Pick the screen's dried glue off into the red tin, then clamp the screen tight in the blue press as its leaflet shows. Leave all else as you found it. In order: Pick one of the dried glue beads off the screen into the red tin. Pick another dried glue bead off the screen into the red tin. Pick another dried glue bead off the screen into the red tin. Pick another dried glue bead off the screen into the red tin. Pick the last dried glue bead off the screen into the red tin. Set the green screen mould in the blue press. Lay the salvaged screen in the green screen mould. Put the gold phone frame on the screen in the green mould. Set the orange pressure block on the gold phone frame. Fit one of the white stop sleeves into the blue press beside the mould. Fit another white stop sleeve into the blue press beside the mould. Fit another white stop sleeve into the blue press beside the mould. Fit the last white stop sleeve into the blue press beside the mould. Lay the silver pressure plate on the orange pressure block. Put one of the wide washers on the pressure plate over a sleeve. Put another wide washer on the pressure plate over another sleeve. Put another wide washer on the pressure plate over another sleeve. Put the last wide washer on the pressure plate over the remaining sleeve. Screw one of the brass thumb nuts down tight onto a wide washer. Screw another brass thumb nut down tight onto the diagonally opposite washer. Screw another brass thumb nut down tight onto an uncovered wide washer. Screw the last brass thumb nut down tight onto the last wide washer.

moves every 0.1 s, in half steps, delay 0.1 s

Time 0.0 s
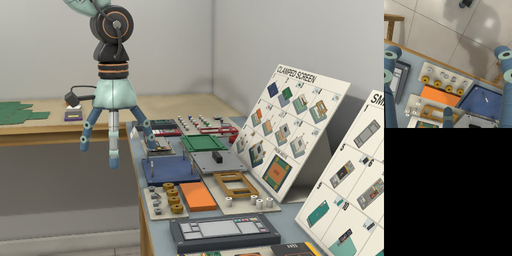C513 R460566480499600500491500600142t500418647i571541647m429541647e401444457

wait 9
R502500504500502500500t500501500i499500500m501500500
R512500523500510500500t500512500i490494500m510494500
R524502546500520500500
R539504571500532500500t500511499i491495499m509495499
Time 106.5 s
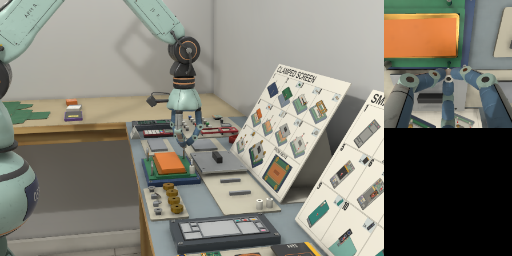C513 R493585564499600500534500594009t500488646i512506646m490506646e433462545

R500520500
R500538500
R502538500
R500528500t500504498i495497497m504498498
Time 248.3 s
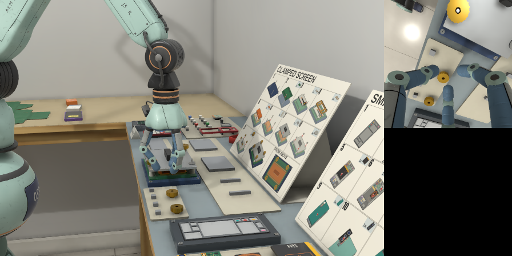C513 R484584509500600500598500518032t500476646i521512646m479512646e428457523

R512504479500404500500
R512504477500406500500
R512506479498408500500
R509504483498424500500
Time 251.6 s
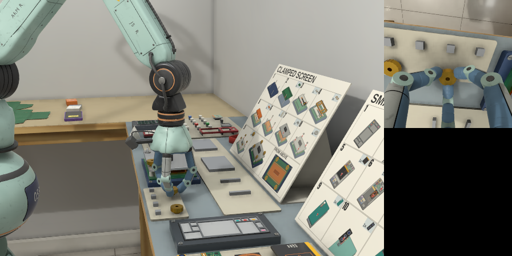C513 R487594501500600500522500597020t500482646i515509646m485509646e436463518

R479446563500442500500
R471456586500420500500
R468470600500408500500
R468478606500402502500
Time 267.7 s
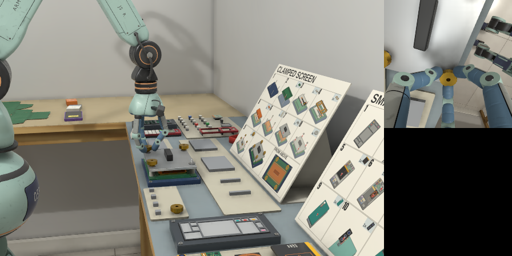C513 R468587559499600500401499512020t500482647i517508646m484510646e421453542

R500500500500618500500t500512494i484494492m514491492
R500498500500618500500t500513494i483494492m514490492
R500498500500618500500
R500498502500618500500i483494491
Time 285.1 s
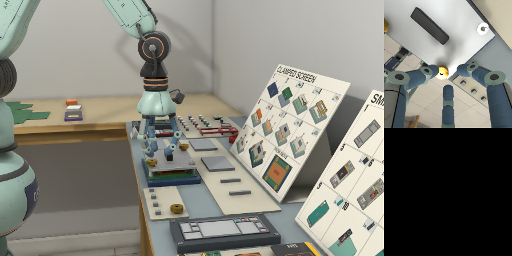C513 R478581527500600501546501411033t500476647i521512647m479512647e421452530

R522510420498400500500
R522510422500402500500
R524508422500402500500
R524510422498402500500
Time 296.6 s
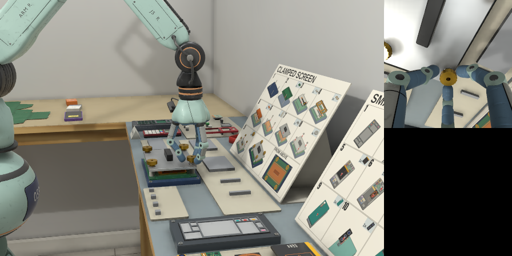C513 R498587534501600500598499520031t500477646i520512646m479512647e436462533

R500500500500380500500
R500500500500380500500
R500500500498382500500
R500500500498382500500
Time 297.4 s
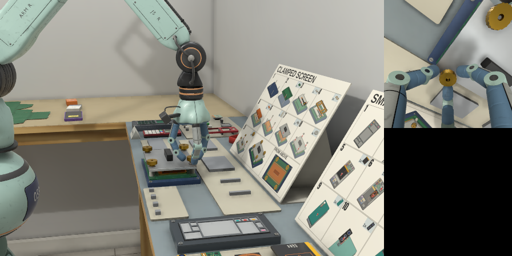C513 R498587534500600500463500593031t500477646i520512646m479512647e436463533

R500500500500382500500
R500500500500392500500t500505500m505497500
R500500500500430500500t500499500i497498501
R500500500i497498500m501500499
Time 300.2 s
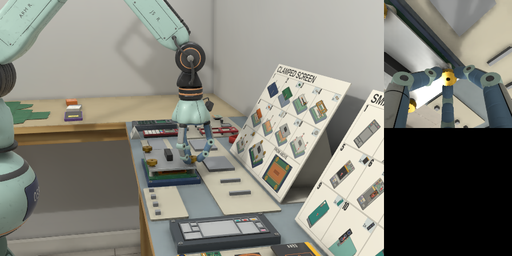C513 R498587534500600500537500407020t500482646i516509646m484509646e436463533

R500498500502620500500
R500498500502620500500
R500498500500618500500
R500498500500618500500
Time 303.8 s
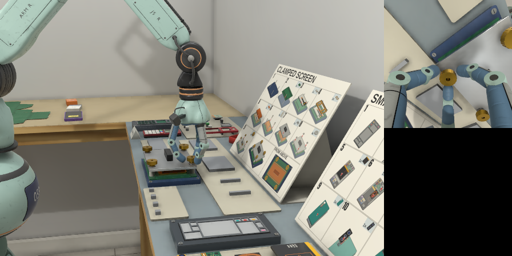C513 R498587534500600500435500576030t500477647i520512646m480512647e436463533

R500500500500390500500t500505500i496498500m505497500
R498500500500430500500t500500499i496498500m501499500
Rt500502499i498498499m505498498
R500500500500496500500t500508497i493494496m510495495
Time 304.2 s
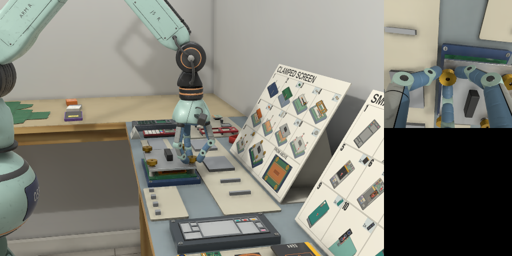C513 R498587534500600500403500522023t500480647i516510647m482509648e436463533

Rt500511496i490493494m514493493
hold
R500500500500508500500i491493495m512493494
R500500500500550500500i491492495
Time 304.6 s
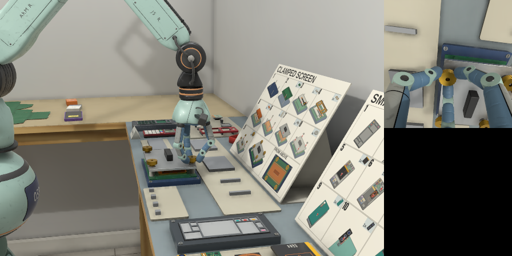C513 R498587534500600500403500523020t500482646i515510646m484509647e436463533

R500500500500594500500m511492494
R500500500500614500500t500510495i490493494m511491493
R500498498500616500500t500511495i488492494m513490493
R500498498502620500500t500513494i486491492m514489491
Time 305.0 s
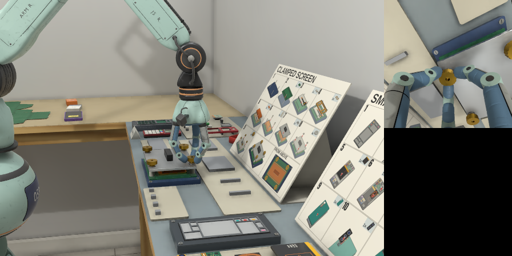C513 R498587534500600500438500578020t500482646i516509646m485510646e436463533

R500500498502620500500m515488491
R500500498500620500500
R500498500500618500500
R500498500500620500500
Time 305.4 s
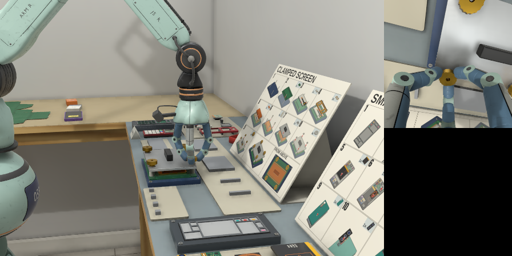C513 R498587534500600500522500598020t500482646i516509646m485510646e437463533

R498500498500618500500
R498500498502620500500m514487491
R498498500502618500500
R498498500500618500500
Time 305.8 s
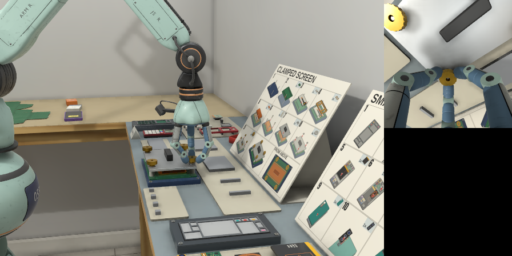C513 R498587534500600501589500545020t500482646i516509646m485510646e436463533

R498500500500618500500
R498500500500620500500
R498498500502620500500
R500498500502620500500
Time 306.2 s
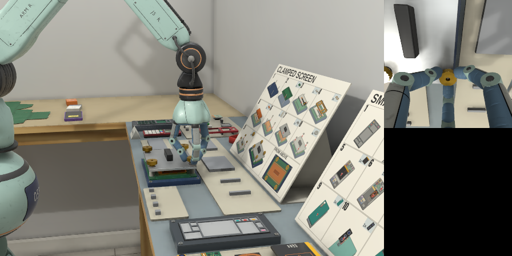C513 R498587534500600500592500460020t500482646i516509646m485509646e437463533

R500500500500618500500
R498498500500620500500m513486491
R498498500500618500500
R500500500500618500500
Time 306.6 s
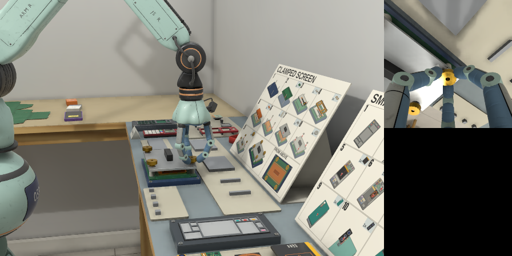C513 R498587534500600500527500404020t500482646i516509646m485509646e436463533

R500498500500620500500
R500498500500620500500
R500500500500618500500
R500498502500618500500
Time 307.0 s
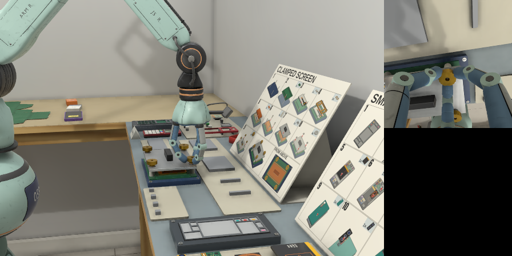C513 R498587534500600500443500418020t500482646i515509646m484508646e437463533

R500498500500610498500
R500500500500570498500
R500498500500526500500
Rt500511495i490491494m511489493
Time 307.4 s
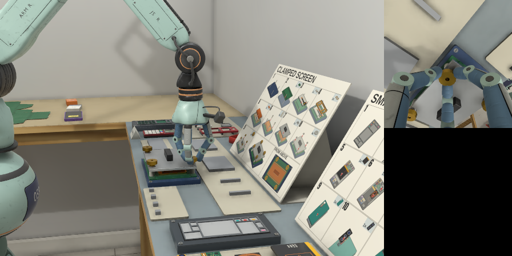C513 R498587534500600500405500469020t500481646i515509646m484508646e436463533

Rt500510496i492493496m509491495
R502498500500498500500t500507497i494495497m507493496
R502500500500496500500t500503499i498498499m502497499
R500500500500484500500t500499500i501500500m499500500
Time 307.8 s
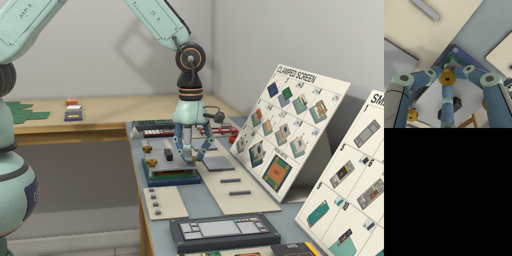C513 R498587534500600500405500468021t500481647i515510646m483508647e436463533

R500500500500446500500t500497500i503501500m498501500
R500500500500406500500t500496500i503501500m497502500
R500500500500388500500m498502499
R500500500498384500500t500499500
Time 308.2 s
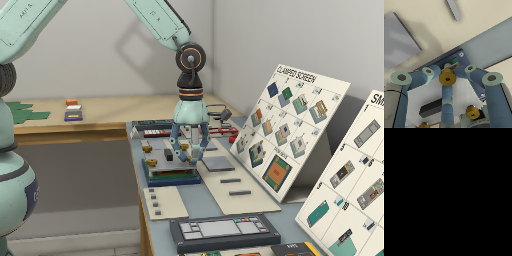C513 R498587534500600500431500427027t500478647i518511646m481510647e436463533

R500500500498382500500i501500500m499501500
R500500500500382500500i501500500m499501500
R500500500500382500500
R500500500500382500500i501501500m500501500
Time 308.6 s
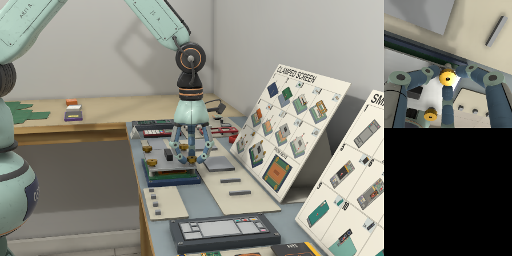C513 R498587534500600500511500401029t500477647i519511646m480511646e436463533

R500500500500382500500
R500500500500382500500
R500500500500380500500
R500500500498384500500
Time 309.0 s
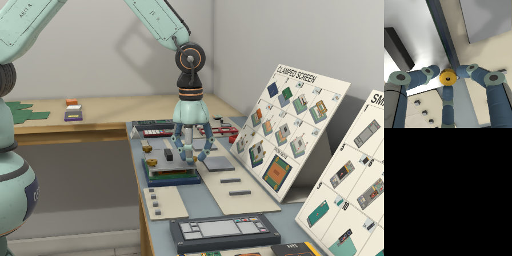C513 R498587534500600501584500446030t500477647i520512646m480512646e436463533

R500500500498384500500
R500500500500382500500
R500500500500382500500
R500500500498380500500
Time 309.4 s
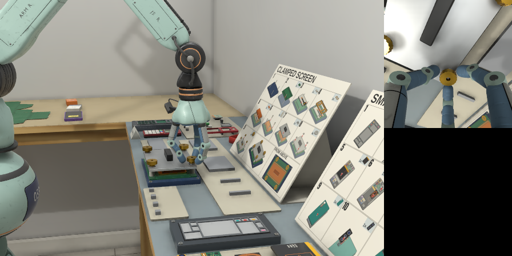C513 R498587534500600501596499529030t500477647i520512646m480512646e436463533

R500500500498382500500
R500500500500382500500
R500500500500382500500
R500500500498384500500
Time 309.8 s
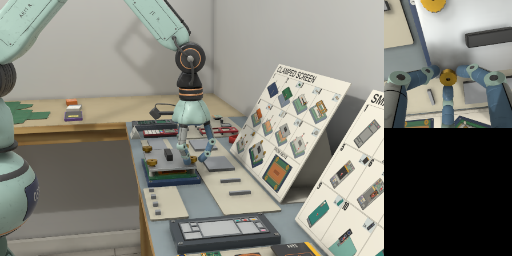C513 R498587534500600501538499592030t500477647i520512646m480512646e436463533

R500500500498382500500
R500500500498382500500
R500500500500380500500
R500500500500382500500t500506500i496497500m504498500
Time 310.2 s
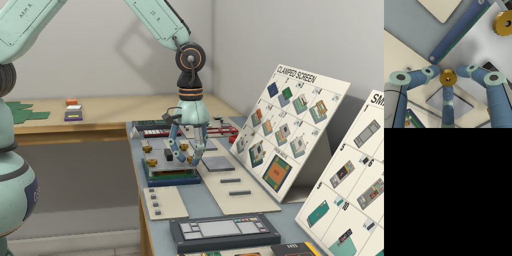C513 R498587534500600500453500589030t500477647i520512646m480512646e436463533

R500500500500382500500
R500500500498390500500t500506500m504498500
R500500500498430500500t500500499i496498500m500499500
R500500502500476500500t500504498i496497498m504497498
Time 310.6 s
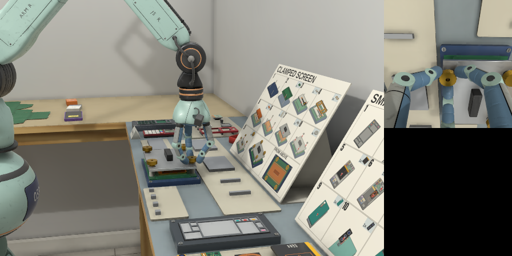C513 R498587534500600500404500527023t500481647i517510647m482510647e437463533

Rt500510496i490494495m511494495
R500500500t500513494i486492492m515493492
R500500500500508500500t500515493i484491491m516492491
R498500500500550500500i485491491
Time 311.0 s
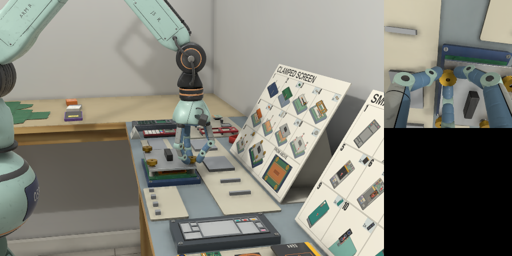C513 R498587534500600500403500523020t500483646i516509646m484509646e437463533

R498498502500594500500t500513494m515491492
R500498500500616500500
R500498500502616500500
R500498500502618500500
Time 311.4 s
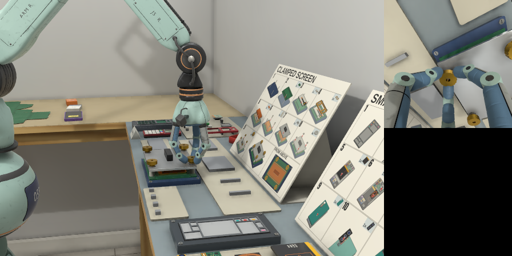C513 R498587534500600500439500579020t500483646i516508646m484510646e437463533

R500498500500618500500
R500498502500616500500i484493492m514490492
R500498502500620500500
R500498500502618500500
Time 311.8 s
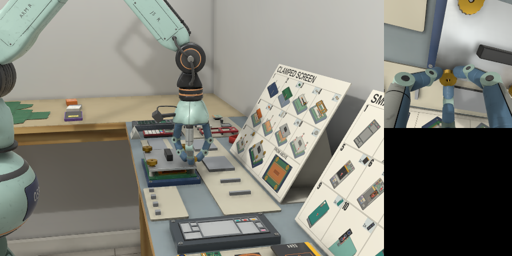C513 R498587534500600500522500598020t500483646i516508646m484510646e437463533

R502498500502618500500
R502498500500618500500
R500498500500620500500
R500498500500620500500
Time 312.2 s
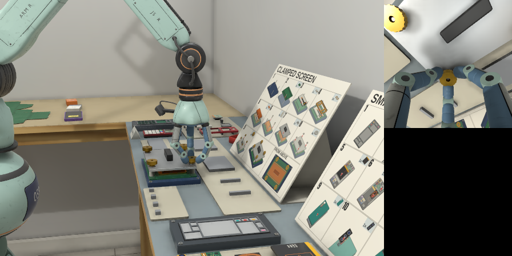C513 R498587534500600500589500545020t500483646i516508646m484510646e437463533

R500498498500620500500i483493491m514490492
R500498498500620500500
R500498498500618498500
R500498498500618498500
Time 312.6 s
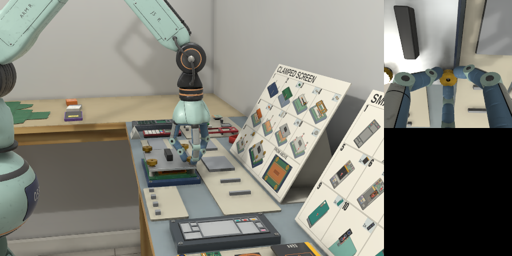C513 R498587534500600500591500459020t500483646i516509646m484510646e437463533

R500498498502618500500
R500498498502620500500
R498498498500618500500
R498498498500616500500
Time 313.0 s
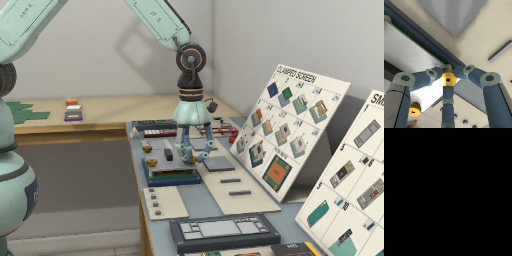C513 R498587534500600500527500404020t500483646i516509646m484509646e437463533

R498498498500618500500
R498498498500618500500
R498498498500620500500
R498498500500620500500
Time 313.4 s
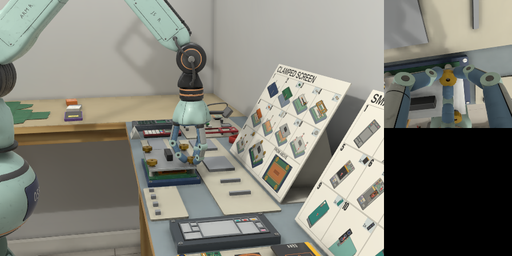C513 R499587534500600500443500418020t500483646i516509646m484509646e437463533

R498498500500612500500
R498498500500570500500
hold
hold
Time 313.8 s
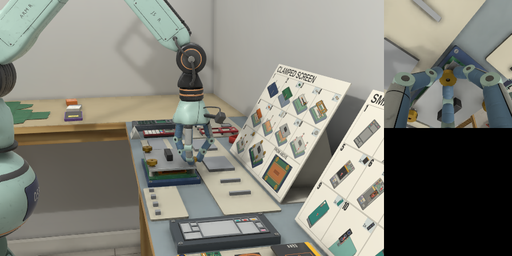C513 R498587534500600500405500469020t500483646i516509646m484509646e437463533

hold
R498498500500496500500t500507497i491497496m507495496
R498498500500486500500t500501500i499500500m501500500
R498498500500446500500t500498500i502501500m498501500
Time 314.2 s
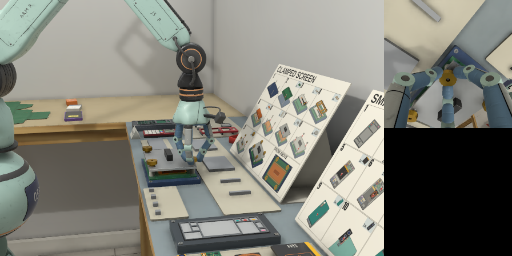C513 R498587534500600500406500466021t500482647i516509646m483509646e437463533

R498500502500404500500t500496500i504502500m497502500
R498500500500384500500
R500500500500384500500i502501500m499501500
R500500500498382500500t500499500
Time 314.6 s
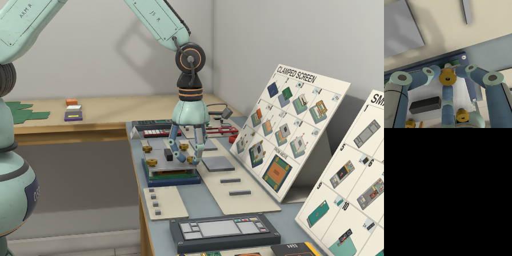C513 R498587534500600500449500414028t500478647i519511646m480511646e437463533

R500500500498384500500t500499500i501500500
R500500500500382500500m500501500
R500500500500384500500
R500500500500384500500
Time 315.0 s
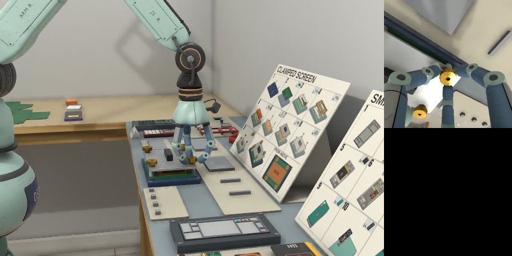C513 R498587534500600500534500406029t500477647i520511646m480511646e436463533

R500500500500382500500m499500500
R500500500500380500500
R500502500498384500500
R500502500498382500500
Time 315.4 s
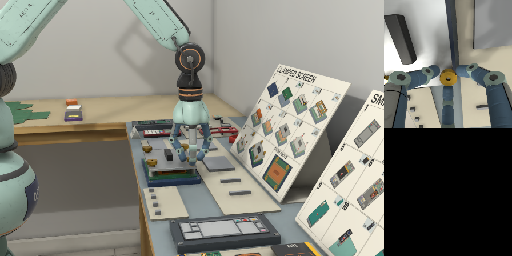C513 R498587534500600501594500466030t500477647i520511646m480512646e436463533

R500500500500384500500
R500500500500382500500
R500500500498380500500
R500500500498382500500
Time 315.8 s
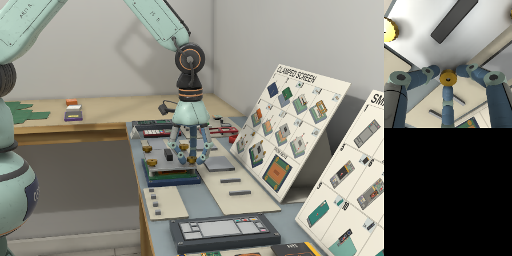C513 R498587534500600501587499550030t500477647i520511646m480512646e437463533

R500500500500382500500
R500500500500382500500
R500500500498384500500
R502500500498382500500
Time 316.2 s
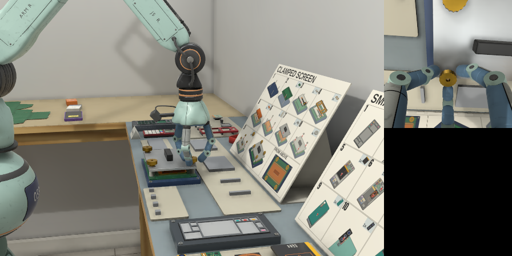C513 R498587534500600501517499598030t500477647i520511646m480512646e437463533

R500500500498380500500
R500500500500382500500
R500500500500384500500t500506499i496498500m504498500
R500500500500384500500
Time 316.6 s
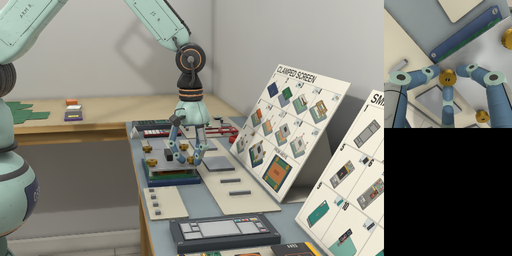C513 R498587534500600501435500576030t500477647i520511646m480512646e437463533

R500500500498390500500t500505500i496498500
R500500500498432500500t500499500i496498500m504498500
R500500500500474500500t500503498i496498498m504498498
Rt500511495i488493494m512493494
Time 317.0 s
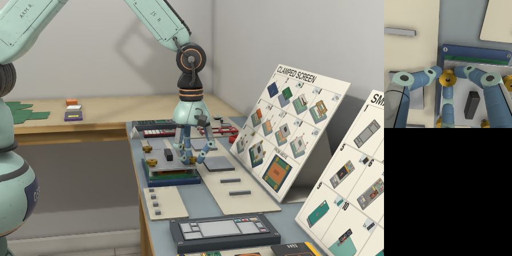C513 R498587534500600500403500522023t500480647i517510647m483510647e437463533

Rt500518492i481489488m520489488
R500500500500510500500t500519491i479487487m522488487
R500500502500550500500t500517491i480488487
R498500502500592500500
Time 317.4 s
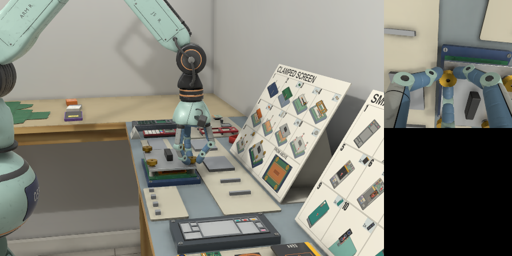C513 R498588534500600500404500529019t500483646i516508646m484510646e437463533

R498500500500614500500i479490487m520487487
R500500500502618500500
R500498500502618500500
R500498500500618500500
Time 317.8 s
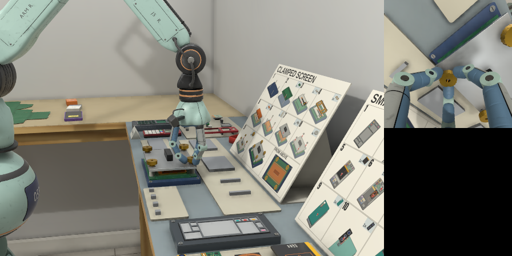C513 R498588534500600501457499591019t500483646i516507646m485510646e437463533

R500500500500618500500
R500498500500618500500m519485487
R500498500500618500500
R502500500502618500500i478491488
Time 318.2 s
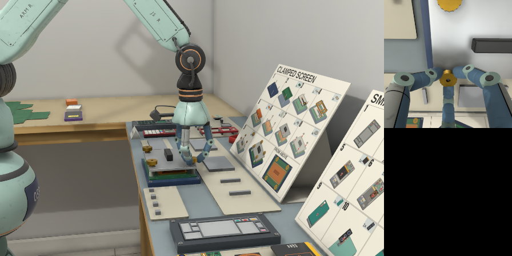C513 R498588534500600500543500591019t500483646i516508646m484510646e437463533

R502498500502618500500
R500498500500618500500
R500500498500618500500
R500498498500618500500
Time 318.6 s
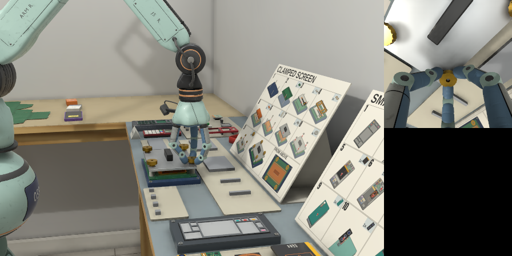C513 R498588534500600500597500525019t500483646i516508646m484509646e437463533

R500498498500620500500
R500498498502620500500
R500498498502618500500
R500498498500620500500
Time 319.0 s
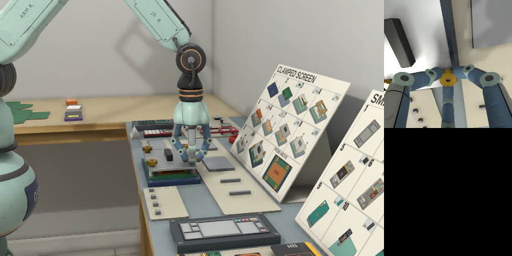C513 R498588534500600501581500441019t500483646i516508646m484509646e437463533

R500498498500620500500
R500498498500620500500i477493487m518484487
R500498498500618500500
R500498500500618500500i475496487m516481488
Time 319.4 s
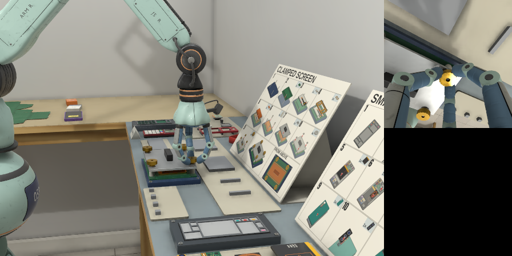C513 R498588534500600500506500400020t500483646i518505646m487512646e437463533

R498498500500622500500
R500498498500620500500i475497487m512477488
R500498498500620500500i474498487m510475488
R498498502500614500500t500518491i477500489m509472487
